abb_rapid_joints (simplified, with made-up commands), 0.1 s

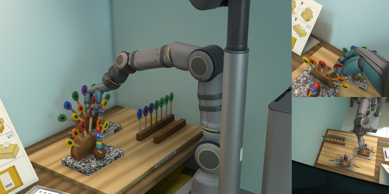R joints -10 0 -15 106 28 40 -12, 508 38 191, 1 34 -94, 100 -5 -1, 3, tips 13 32 105, 18 48 104, 4 48 104. Torso joints 473. Base. Camera -407 950 717, 56 -75 -35, -81 -59 -2
MoveAbsJ [-10.0,-0.4,-15.5,106.1,27.5,40.0,-11.8], v10, fine, tool0;
g_MoveTo 2.9;
Set_thumb [12.6,32.3,104.7];
Set_index [18.3,48.0,104.2];
Set_middle [3.8,47.5,103.8];
Set_torso [472.6];
Set_base [0.0,0.0,0.0];

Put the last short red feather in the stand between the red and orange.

MoveAbsJ [-10.0,0.3,-15.5,105.7,28.5,39.4,-12.4], v50, fine, tool0;
g_MoveTo 0.0;
Set_thumb [12.1,41.9,101.6];
Set_index [17.3,43.6,102.6];
Set_middle [4.0,43.3,102.1];
Set_base [0.0,-0.1,0.0];
